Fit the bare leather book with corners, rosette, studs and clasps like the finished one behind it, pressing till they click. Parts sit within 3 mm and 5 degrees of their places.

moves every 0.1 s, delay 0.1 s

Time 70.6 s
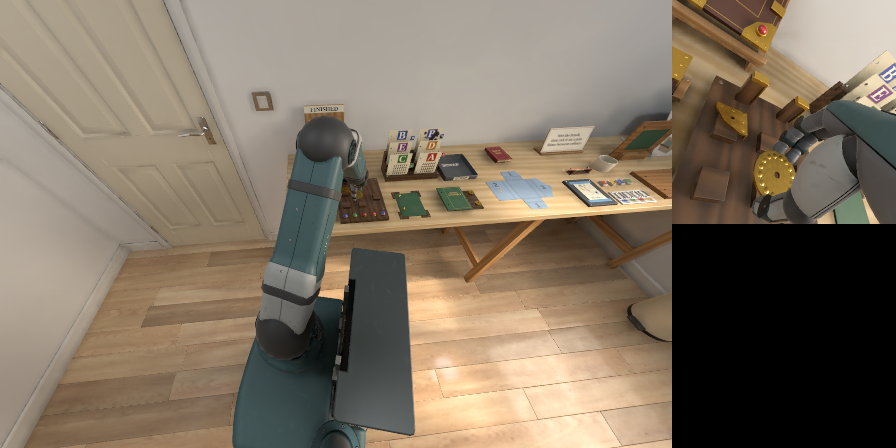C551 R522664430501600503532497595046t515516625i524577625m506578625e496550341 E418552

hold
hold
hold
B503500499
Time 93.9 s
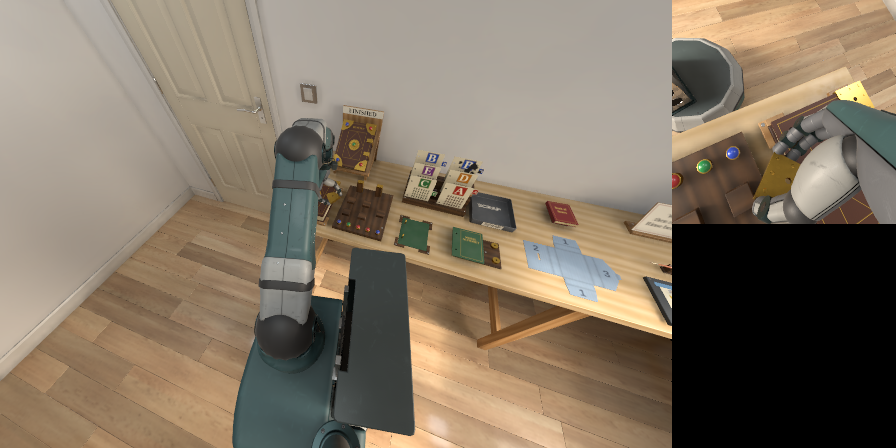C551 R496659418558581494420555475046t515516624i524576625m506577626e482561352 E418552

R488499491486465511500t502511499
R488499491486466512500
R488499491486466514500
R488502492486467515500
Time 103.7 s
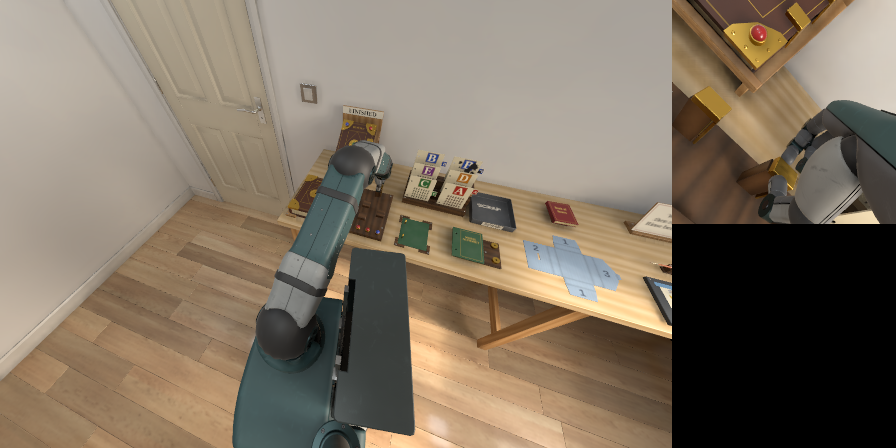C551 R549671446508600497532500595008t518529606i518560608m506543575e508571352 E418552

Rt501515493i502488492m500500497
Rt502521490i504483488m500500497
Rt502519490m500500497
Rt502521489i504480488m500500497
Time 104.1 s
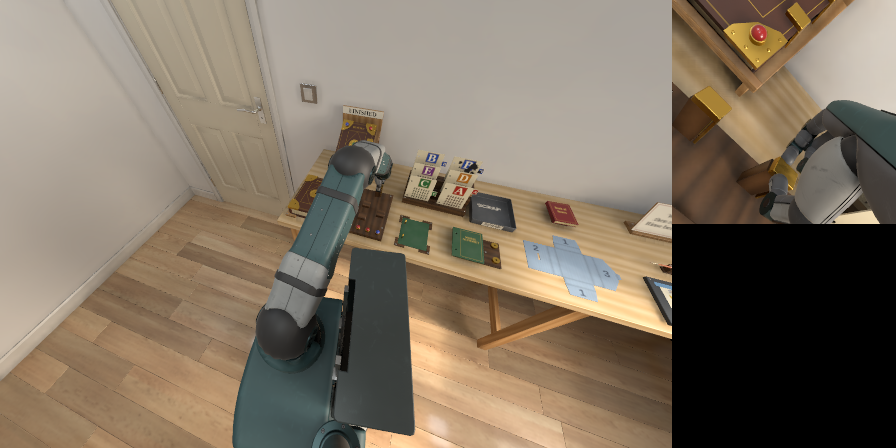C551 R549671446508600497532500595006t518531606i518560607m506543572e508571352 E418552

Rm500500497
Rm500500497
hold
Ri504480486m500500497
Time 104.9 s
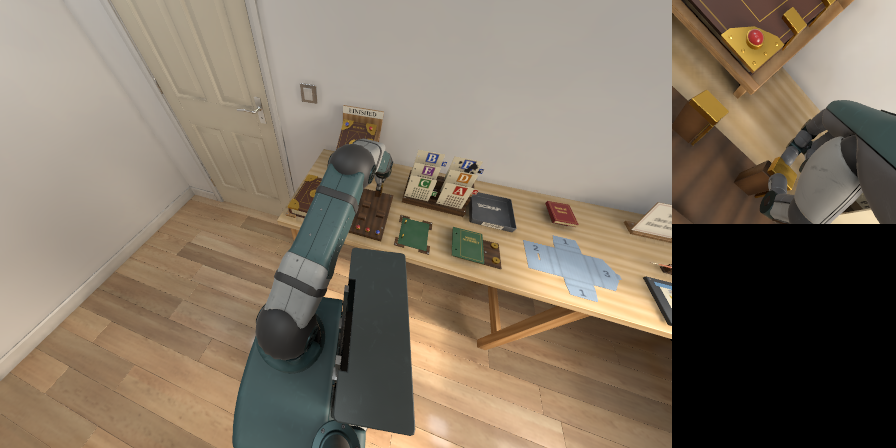C551 R549669446508600497532500595005t518532607i518560608m506544565e508570351 E418552

R489478477m500501498
R482477469500500500500
R469481476499497500500
R458487489499494500500
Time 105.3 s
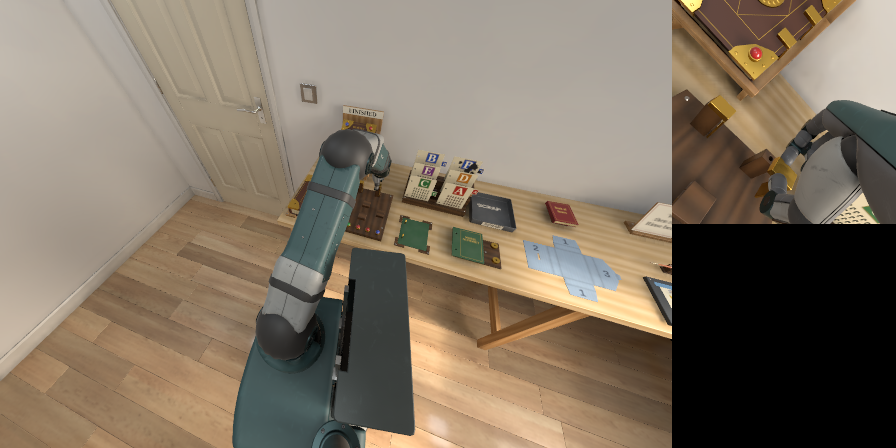C551 R544660436508600498532499595006t518532607i518560608m506545563e505558344 E418552

R451493499499492500500
R452495502499492500500
R467496501
R485498500500498500500
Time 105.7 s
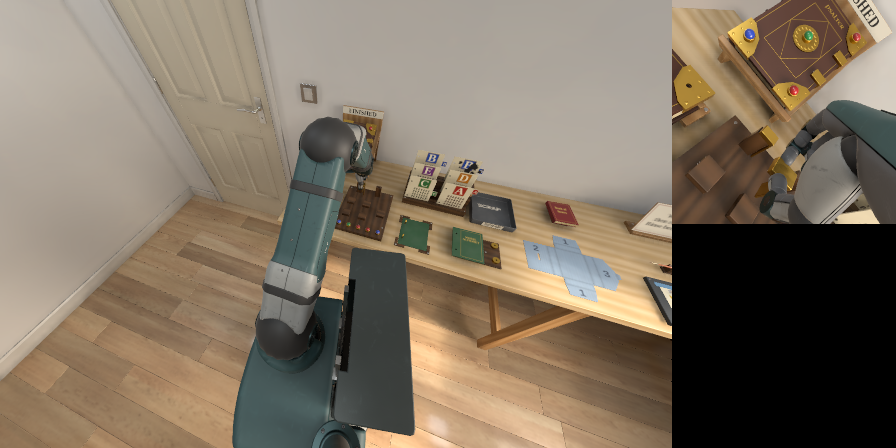C551 R525657435508600498521500598006t518532607i518560608m506545563e497551341 E418552

hold
R499500501
hold
B507500494
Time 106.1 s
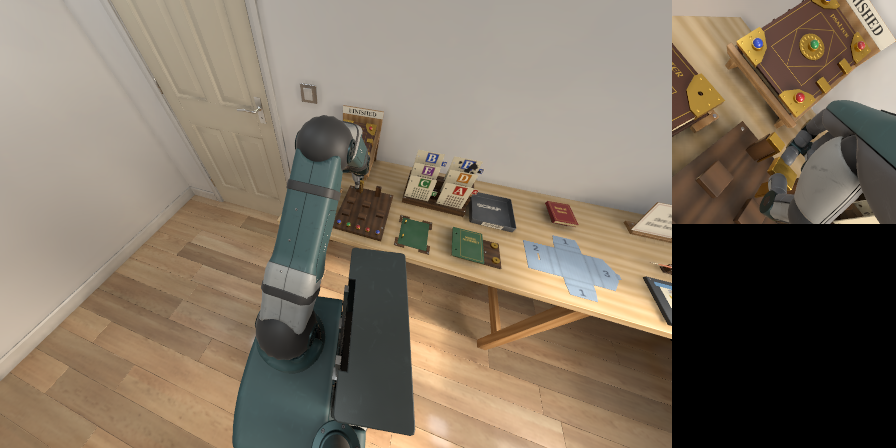C551 R523657435508600499520500598006t518532607i518560608m506545563e495550340 E418552

B519500482
B535499467
R498499500 B548498456
B557497448
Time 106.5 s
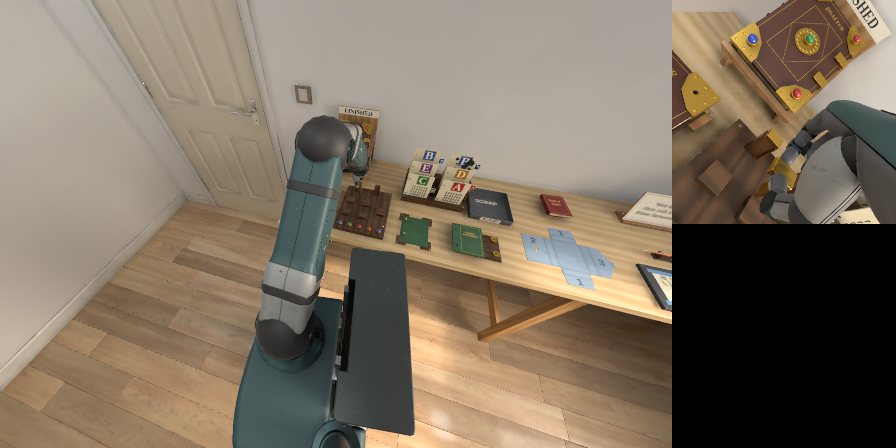C551 R523657436508600499520500598006t518532607i518560608m506545563e496550340 E418552

R501500500 B561497444
B562497444
B558497448
B550498454
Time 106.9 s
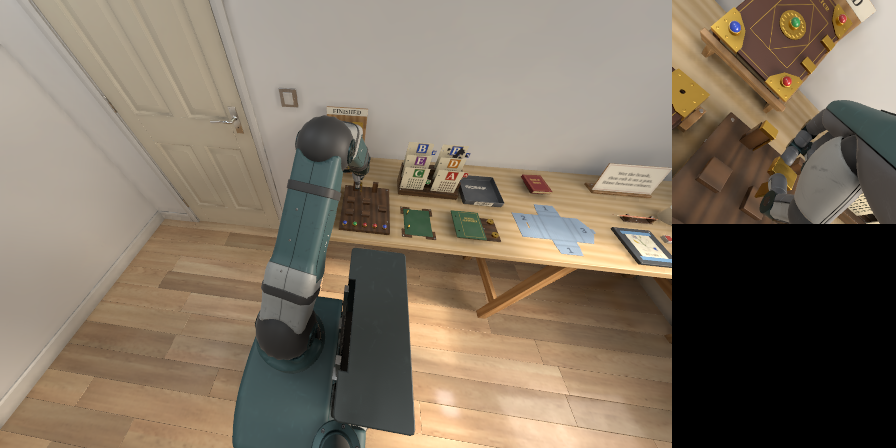C551 R524657435508600498521500598006t518532607i518560608m506545563e497550340 E418552

B538499465
B524499479
R500500500
hold
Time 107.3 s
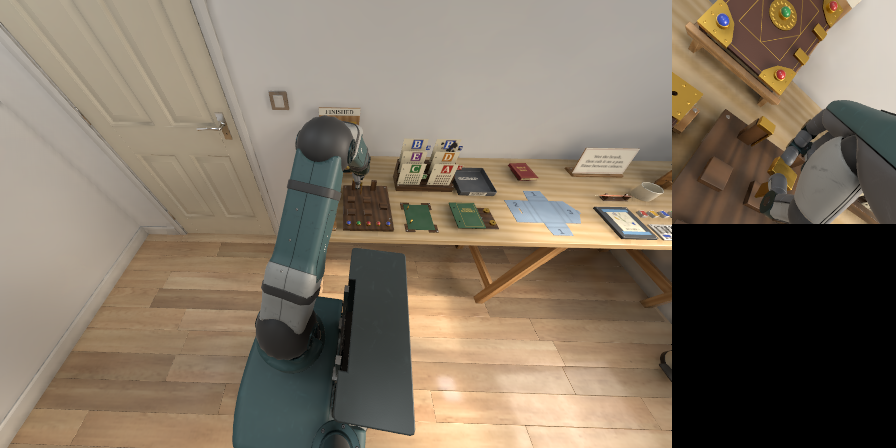C551 R524657435508600498521500598006t518532607i518560608m506545563e496550340 E418552

hold
hold
hold
hold
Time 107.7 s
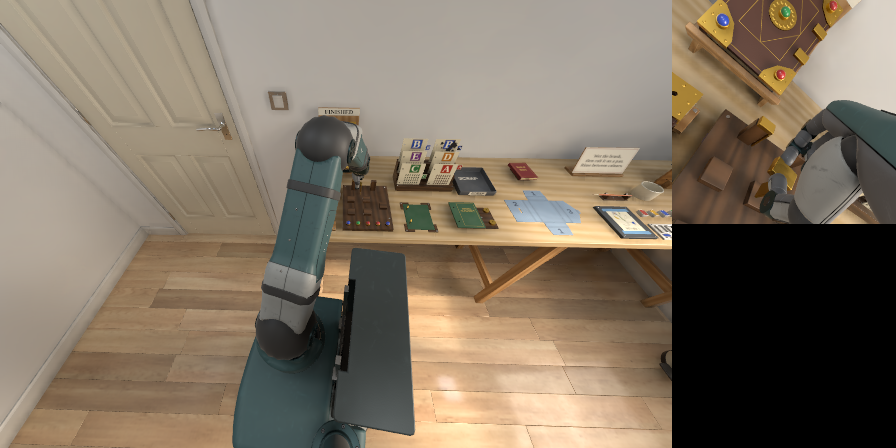C551 R523657435508600498520500598006t518532607i518560608m506545563e495550341 E418552

hold
hold
hold
R478502500499496500500
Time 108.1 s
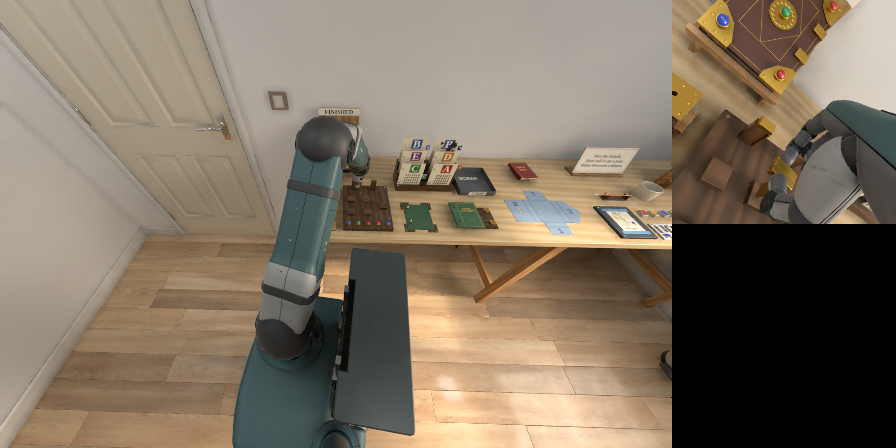C551 R523657435508600498520500598006t518532607i518560608m506545563e495550341 E418552

R456504501499491500500
R445506501499489499500
R448508501499489499500
R459514501499492500500
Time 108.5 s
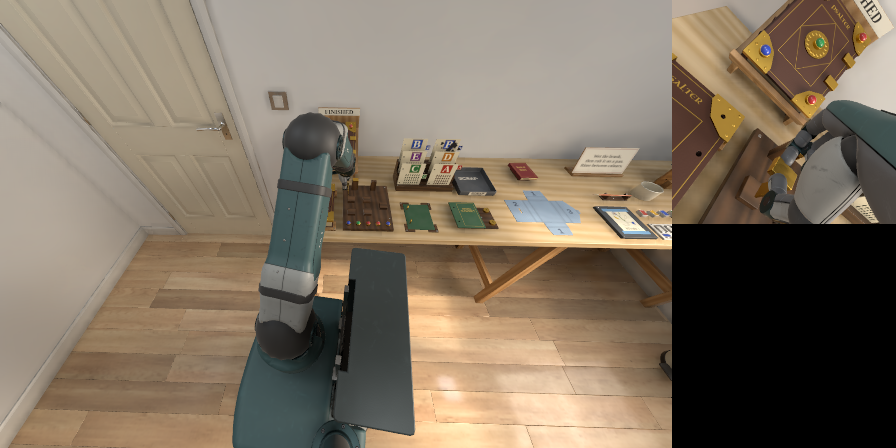C551 R510658436509600498511501599006t518532607i518560608m506545563e490549341 E418552

R470521501499495500500
R480525501499497500500
R486524500500497500500
R492515500
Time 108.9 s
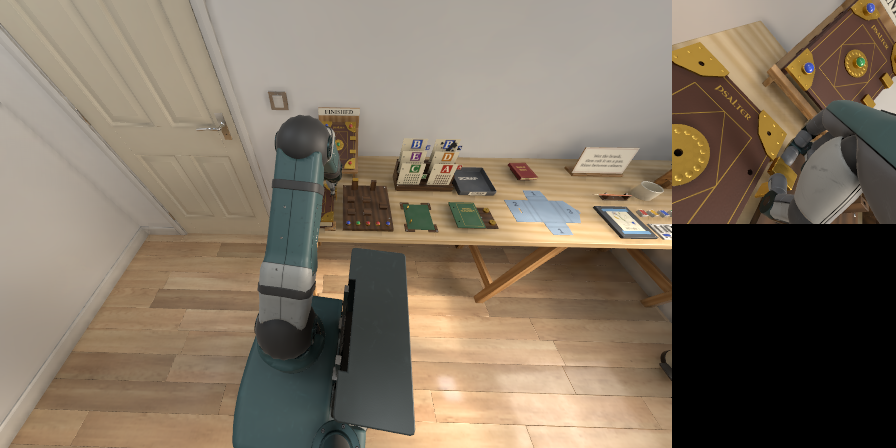C551 R496667436510600497501502600006t518532607i518560608m506545563e486552345 E418552

R496505500
hold
hold
R498503500
R497506501
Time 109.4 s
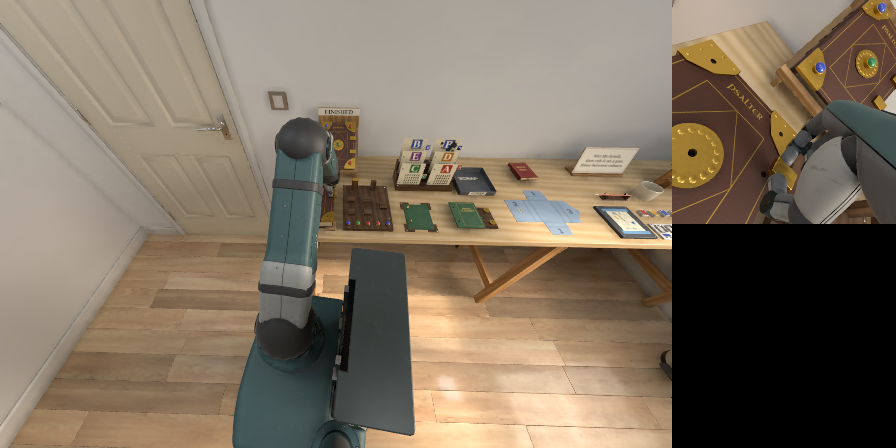C551 R495670436510600498500502600006t518532607i518560608m506545563e485554346 E418552

R498507501
R500505500
R500503499
R500503499
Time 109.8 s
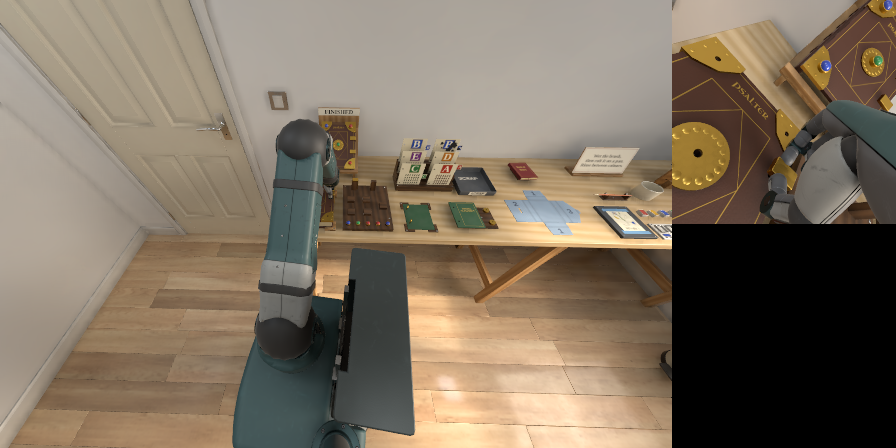C551 R494672436509600498500502600006t518532607i518560608m506545563e485555348 E418552

R500504500
R500504500
R500503500
hold
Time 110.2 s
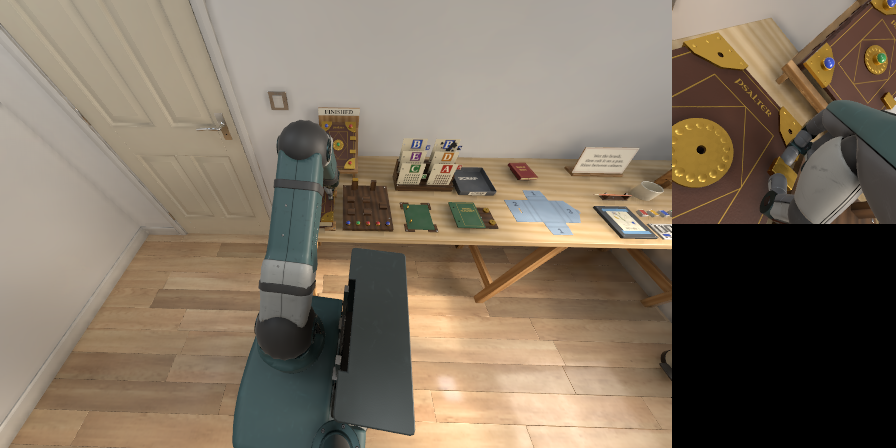C551 R494674436509600498500502600006t518532607i518560608m506545563e485556348 E418552

R500501500
hold
hold
hold
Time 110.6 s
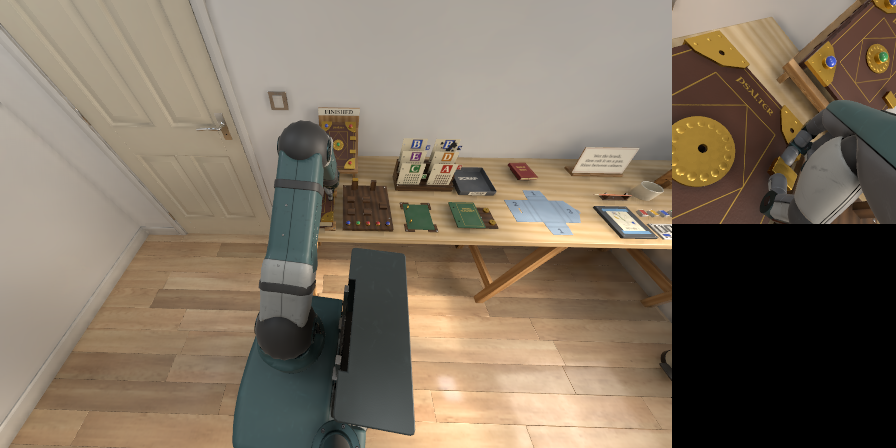C551 R494675436509600498500502600006t518532607i518560608m506545563e485557349 E418552

R500502500t501523484i505477483
R501505500t501524484
R501508499
R501511499
R501513499
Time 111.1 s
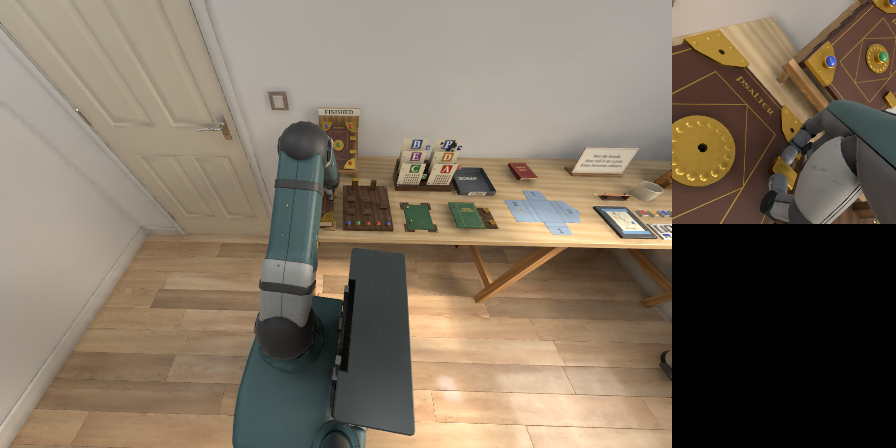C551 R494675437510600499500501600005t518532607i519560608m506545563e485557350 E418552

R501515499t503524484
R501515499
hold
hold
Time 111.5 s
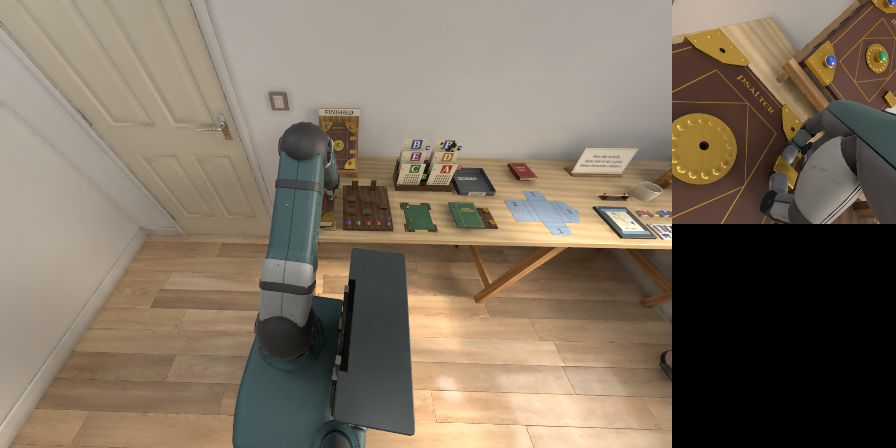C551 R495675437510600500500500600006t518532606i519561608m506545563e485558350 E418552

R500507500t501513494i502486493
R499501500t500500501i500499500
R499499500t500498500i500502500
R499499500t500495501i500504500
Rt499493500i499508499m500499503
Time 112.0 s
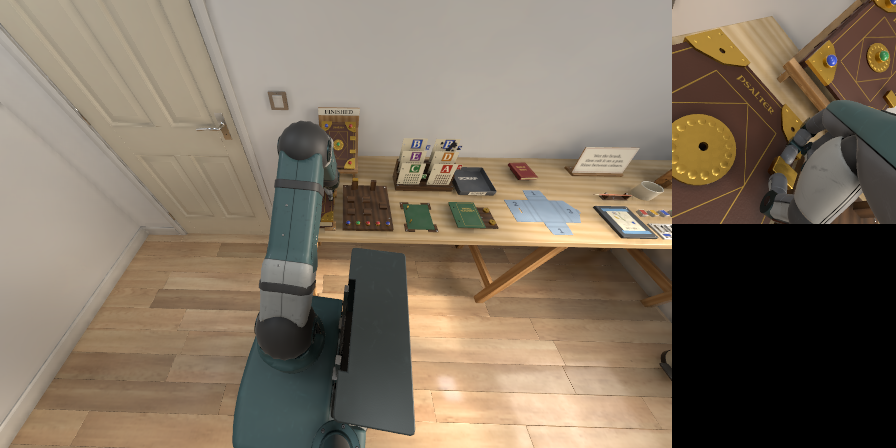C551 R494675436510600498500502600006t518531607i519561608m506545563e485557349 E418552

R500499500t499493500m500499506
Rt499498499i498504500
Rm500500506
R500497500m500500506
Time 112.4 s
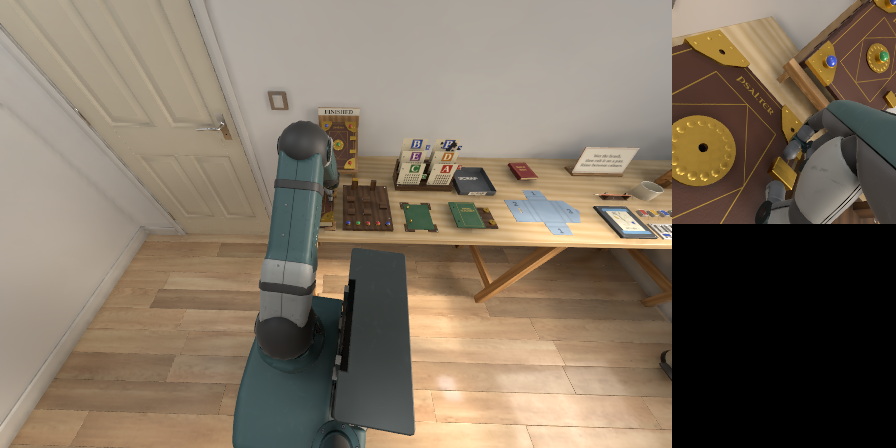C551 R494675436509600498500502600017t517524607i518568607m506543568e485557349 E418552

R501480501
R503464502m500500503
R514465510501500498500
R527478520501500497500
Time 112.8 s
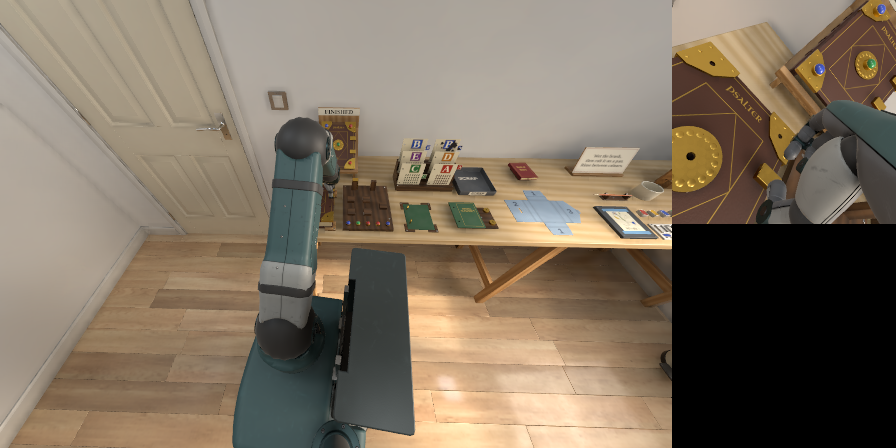C551 R494670436510600498500502600015t517526606i517569608m506543573e485553345 E418552

R536492528500501497500
R539498530500501496500
R539500530501500496500
R538501528501500496500
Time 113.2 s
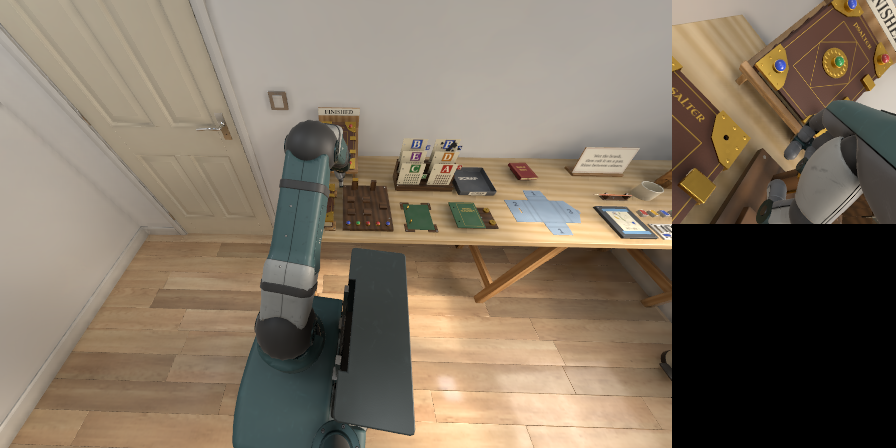C551 R505662445513599499501501600015t517526606i517569608m506543574e489557348 E418552

R532507523501500496500
R523511516
R512508508
hold
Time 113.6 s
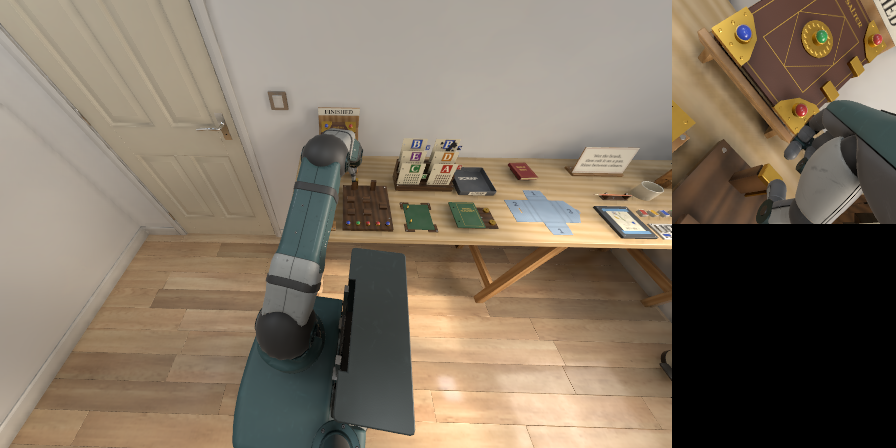C551 R520664456519598499501501600015t517526606i517569608m506543574e495567354 E418552

R501500500
hold
R500502500
R500507501
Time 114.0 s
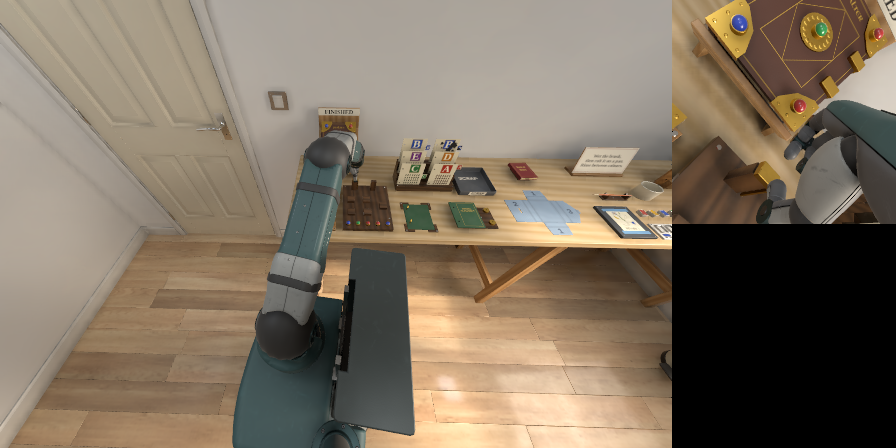C551 R522665457519598500501500600015t517526606i517569608m506543574e495568355 E418552

R501513502
R501515502
R501513501
R500507500
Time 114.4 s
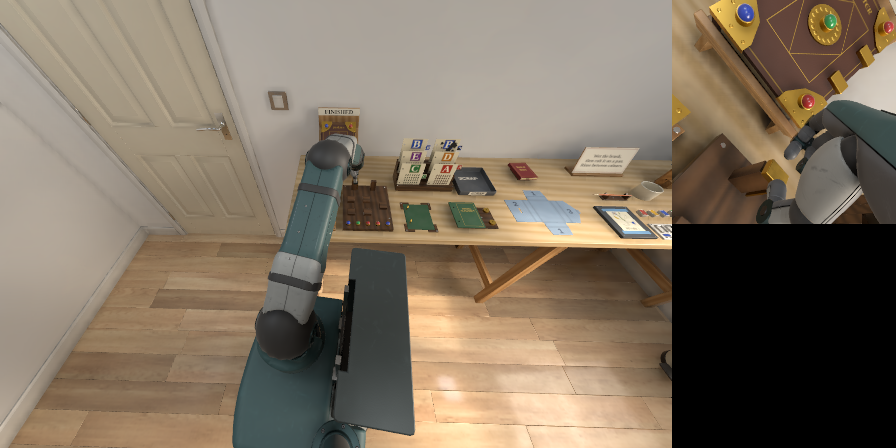C551 R522669458519598500501500600015t517526606i517569608m506543574e496571356 E418552

hold
hold
Rt501505500i501495500
hold
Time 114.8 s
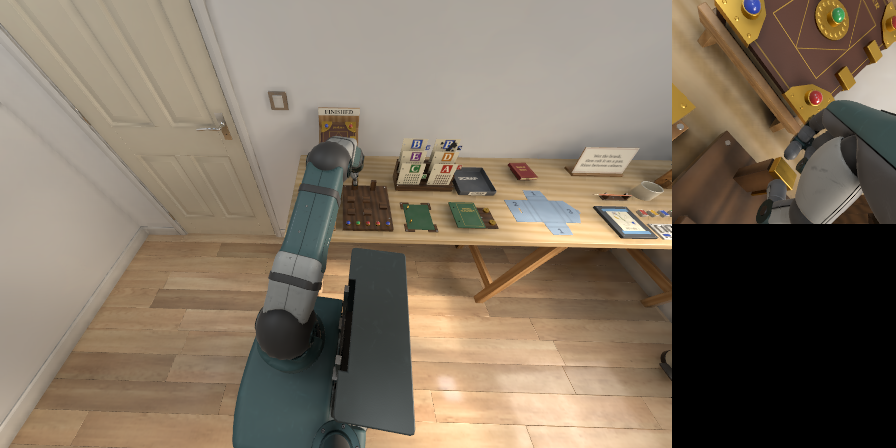C551 R522671458519598500501500600015t517526606i517569608m506543574e496572357 E418552

Ri501495500
Rt500502500i500495500
Ri500495500
Rt499496500i500495500
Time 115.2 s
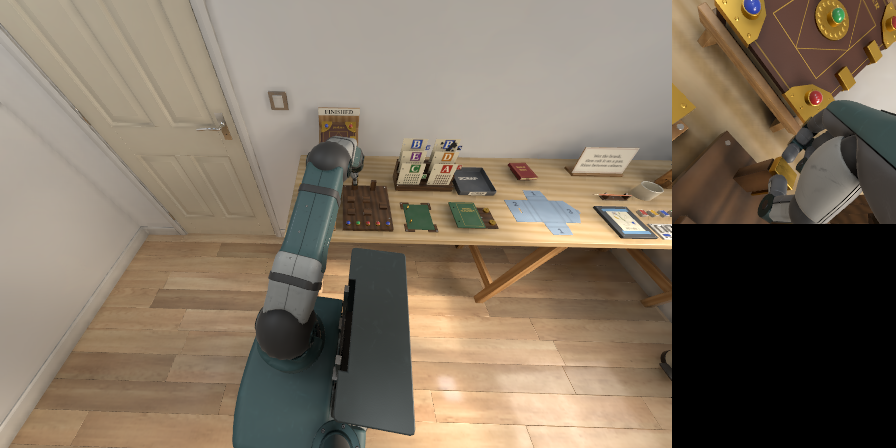C551 R522671458519598500501500600008t518530606i518563608m506543574e496572357 E418552

Rt500501499i501497498
Rt501510495i502491494m500500498
Rt502519492i503485490m500500497
Rt502519490i504483489m500500497
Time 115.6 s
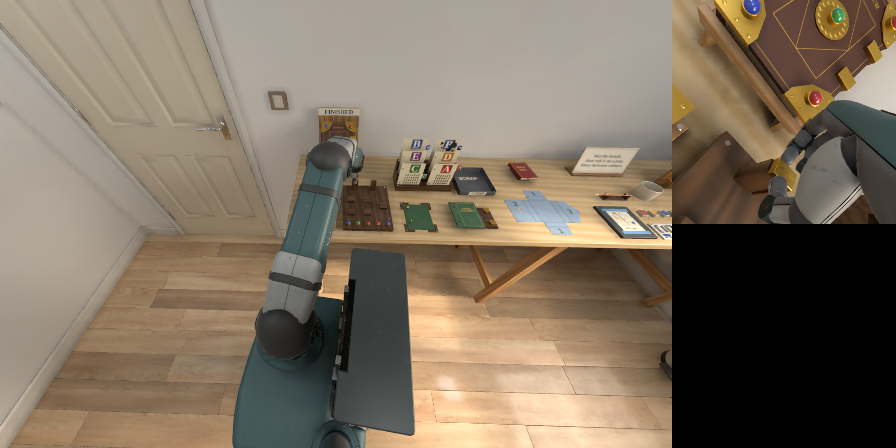C551 R522671458519598500501500600006t518530606i518559607m506543574e496572356 E418552

Rt502520490i504480488m500500497
Rt502520489m500500497
Rm500500497
Ri505479486m500500497
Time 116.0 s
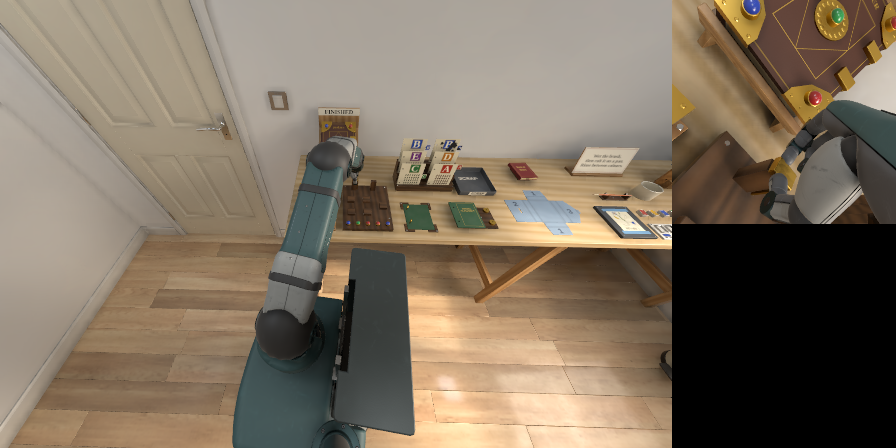C551 R522671458519598500501500600005t518532607i518560608m506543570e496572357 E418552

hold
R500500500m500500497
R500495500
R500489498
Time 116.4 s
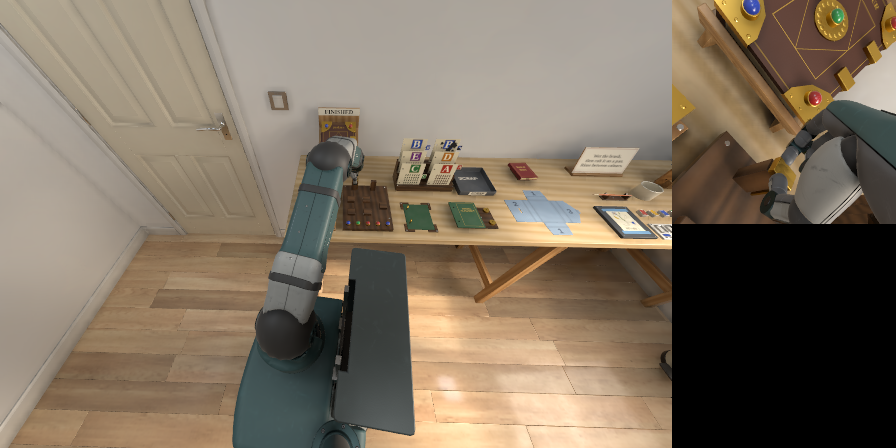C551 R522671458519598500501500600005t518532607i518560609m507544566e496572357 E418552

R500481488501501500500m500501498
R498477476
R490476465500500500500
R480480459499499500500
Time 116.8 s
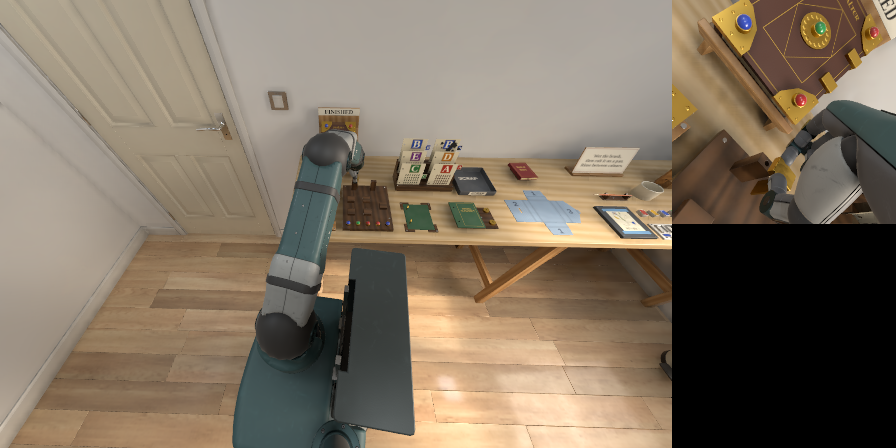C551 R521663451519598501502499600006t518532607i518560609m507544564e495564352 E418552

R467486461499496500500
R457491466499494500500
R451494469499493500500
R453495471500493500500
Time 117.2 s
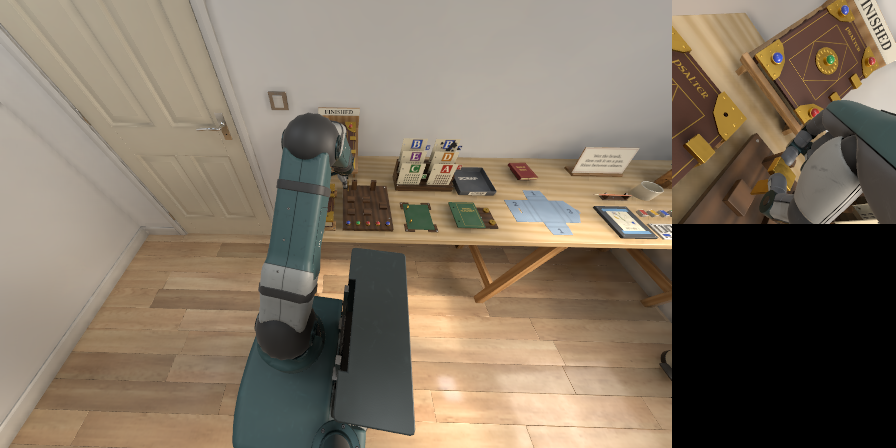C551 R507658436519598502496499600006t518532607i518560609m507545563e489550342 E418552

R469497481500495500500
hold
R497501500
hold
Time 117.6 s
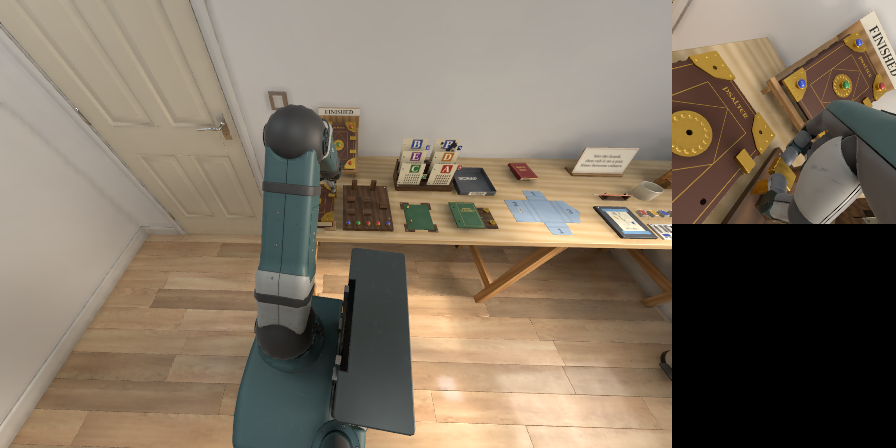C551 R497656430519598503490499599006t518532607i518560609m507544563e484544336 E418552

hold
hold
B502500496
B507500483
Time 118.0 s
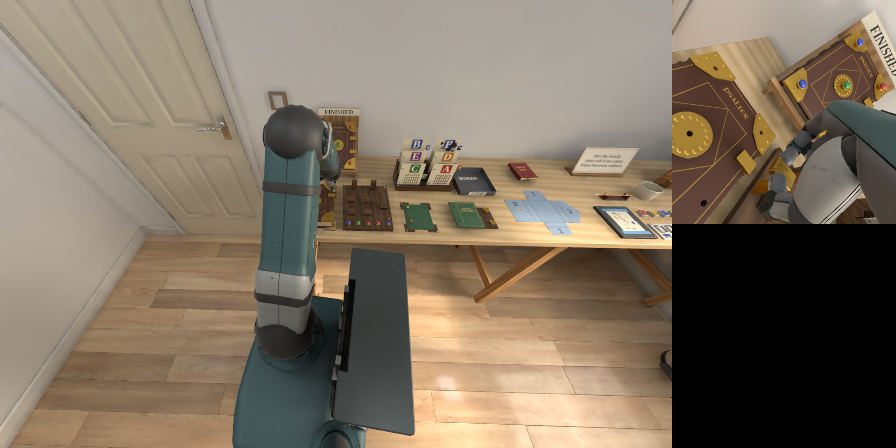C551 R497657430519598503490499599006t518532607i518560609m507544563e484544336 E418552

B515500465
R500500500 B521499451
B526499444
R501500500 B527499442
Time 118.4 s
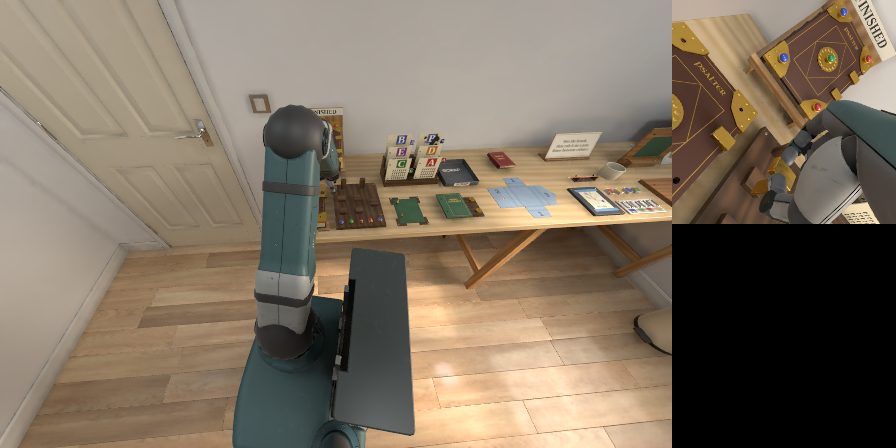C551 R497657430519598503490499600006t518532607i518560609m507545563e484544336 E418552

B526499444
B522499451
B516500464
R500500500 B508500482
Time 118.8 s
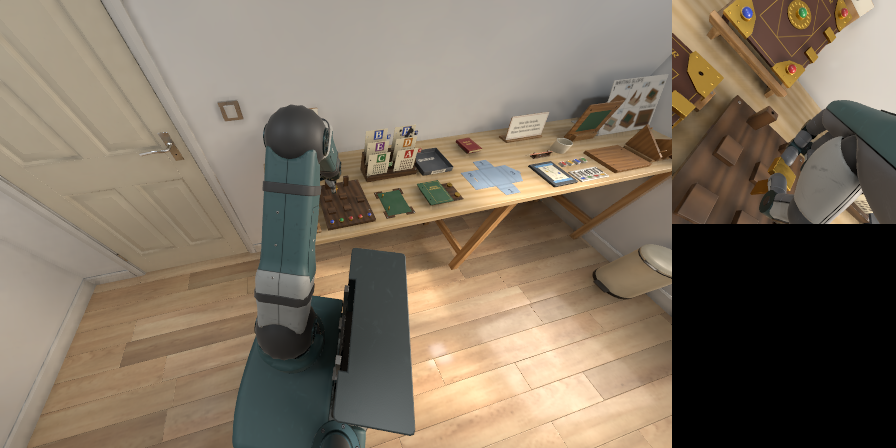C551 R497657430519598503490499600006t518532607i518560609m507544563e485544336 E418552

hold
R500499500
hold
hold
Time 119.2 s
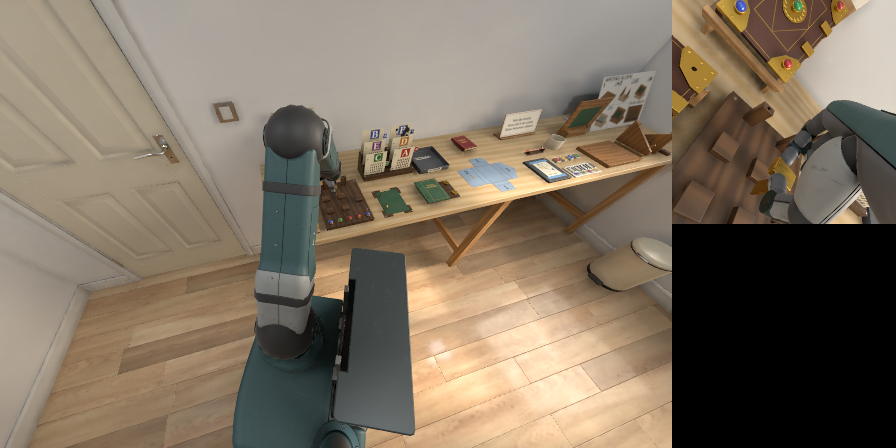C551 R497657430519598503490499600006t518532607i518560609m507544563e484544336 E418552

hold
hold
Rt500520487m500501499
hold
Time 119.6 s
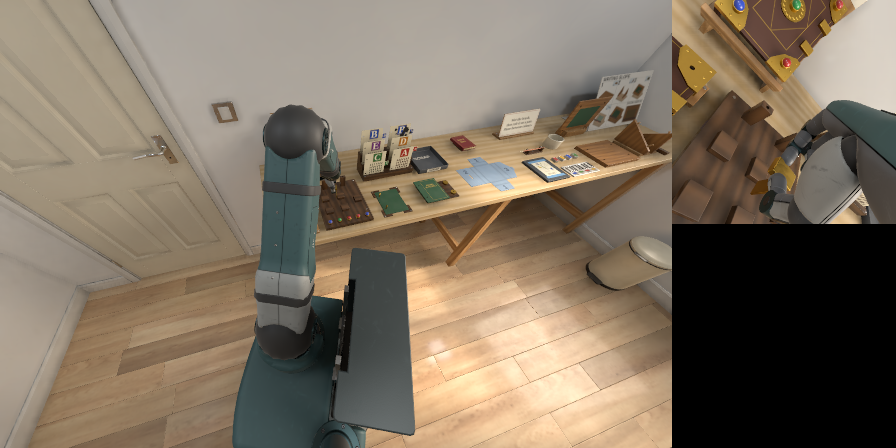C551 R497657430519598503490499599006t518532607i518560609m507545563e484544336 E418552

hold
R481502488499496500500
R462504476498492499500
R452505470498489499500
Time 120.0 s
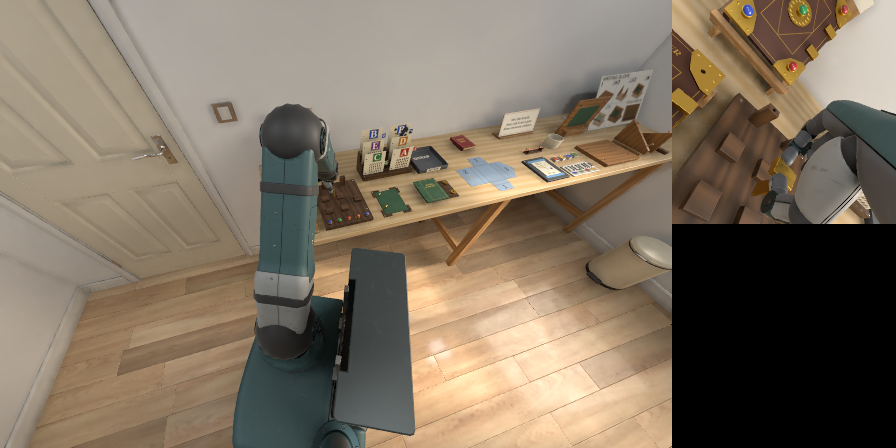C551 R492657427519598502486500599006t518532607i518560609m506545563e483544335 E418552

R454507472498489499500
R463515479498491499500
R473521487499494500500
R480526493500496500500
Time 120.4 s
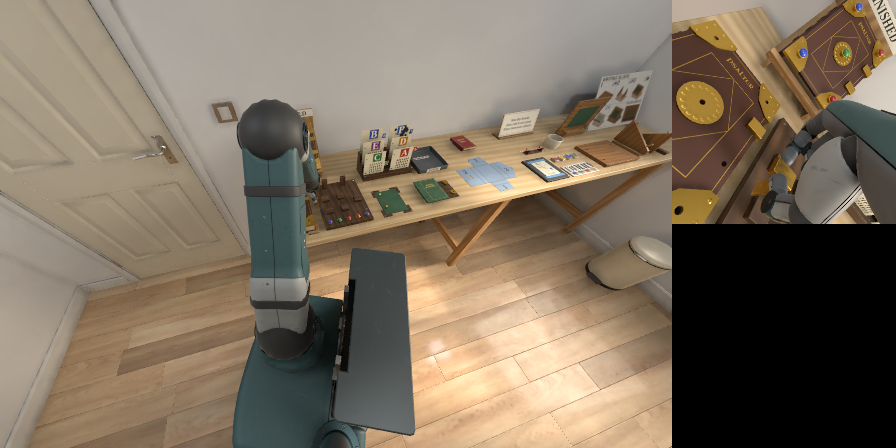C551 R477660417520598503474502597006t518532607i518560609m506545563e477540332 E418552

R486524496
R491515497500499500500
R496506499
R499500500500500500500
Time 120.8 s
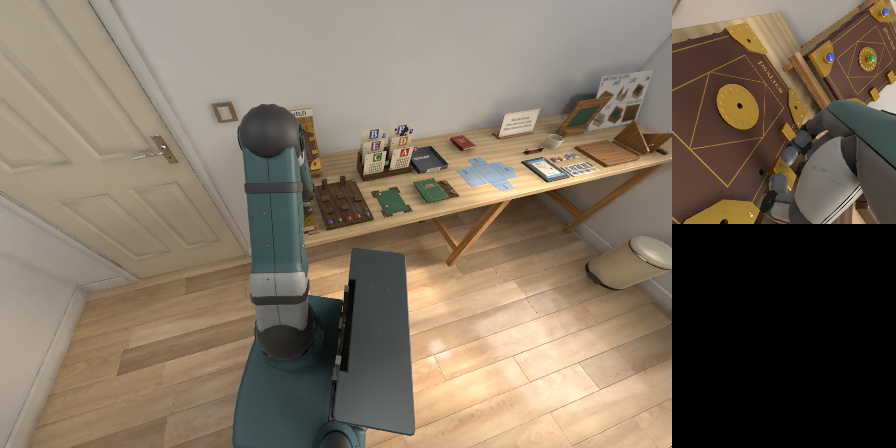C551 R471670415520598504470503595006t518532607i518560609m506545563e475544336 E418552

hold
hold
R499503500500501501500
R498505499501502502500
R498506499
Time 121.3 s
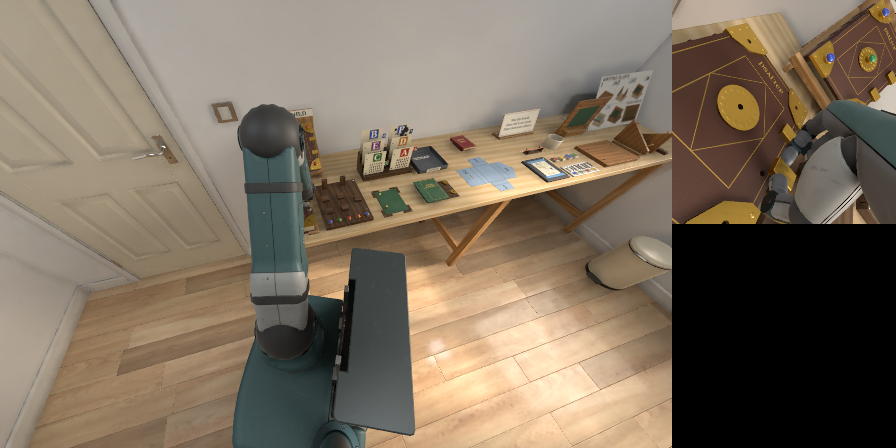C551 R471670415520598504470502595006t518532607i518560609m506545563e474544337 E418552

R499505500
R500504500
R500503500
R500503500
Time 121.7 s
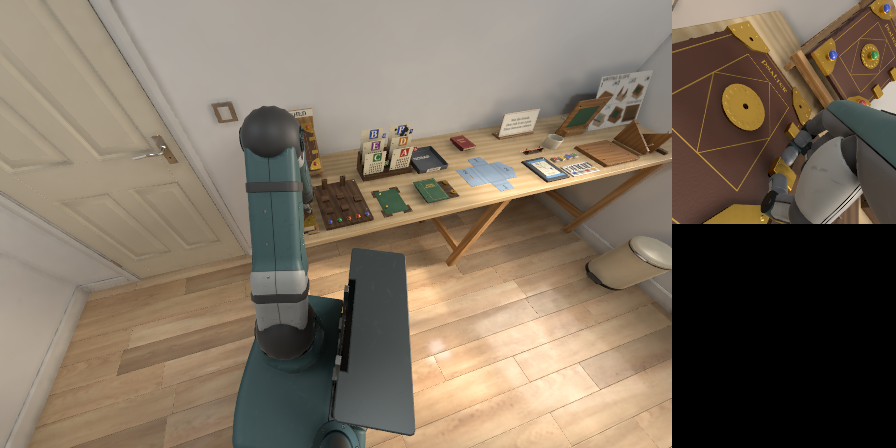C551 R470673415518598504472501596006t517532607i518560609m506545563e474546338 E418552

R500503500
R500503500
R501502500
hold
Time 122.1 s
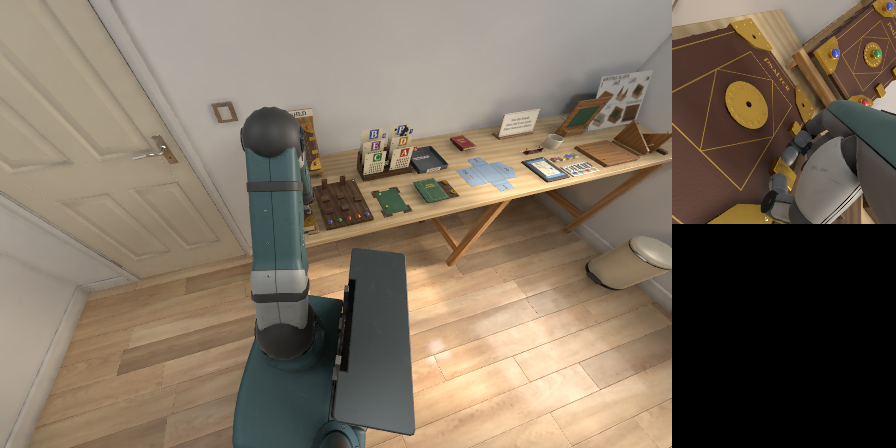C551 R470674415518598504472501596006t517532607i518560609m506545563e474546339 E418552

hold
R500500500
hold
Rt501522486i505477482
R500503500t502523485i506476481
R501506500t502523484
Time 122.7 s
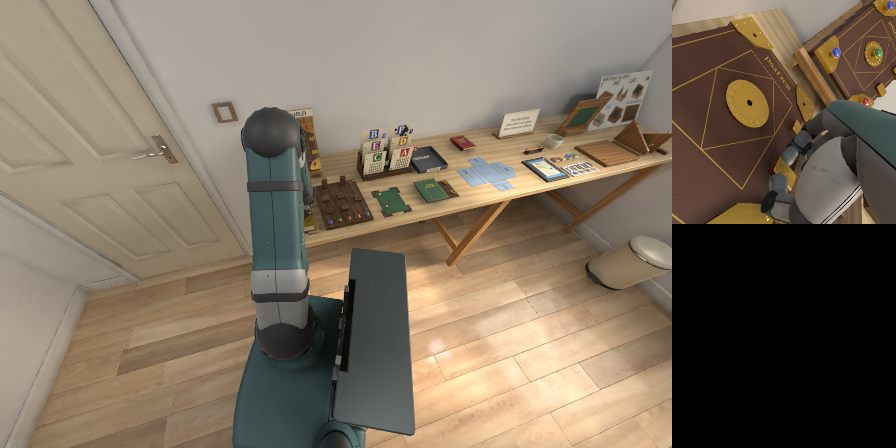C551 R470674415519598504472501596006t517532607i518560609m506545563e474547340 E418552

R501507500
R502510500
R502513500499500500500
R503515499t503524484i505476482
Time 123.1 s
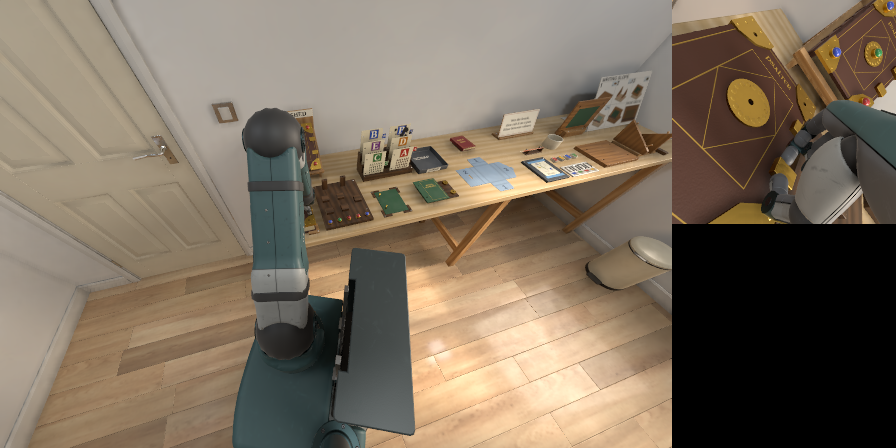C551 R471675416519598505472500596006t517532607i518560608m506545563e474547341 E418552

hold
hold
hold
R500507500t501513494i502486494
R499501500t499500500i500499500
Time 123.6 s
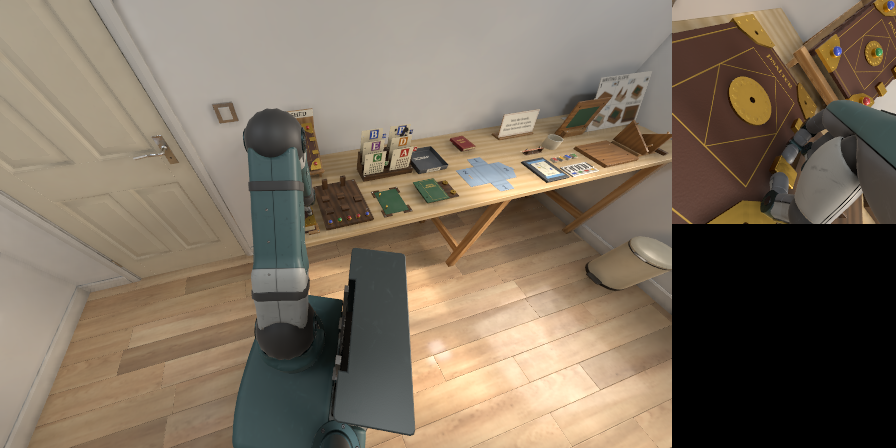C551 R471675416519598505472500596006t518532606i519561607m506545563e475548342 E418552

R499500500t500498500i500502500
R499499500t499495501i499504500
Rt499493501i498507500m500499503
Rt499494500i498506500m500499506
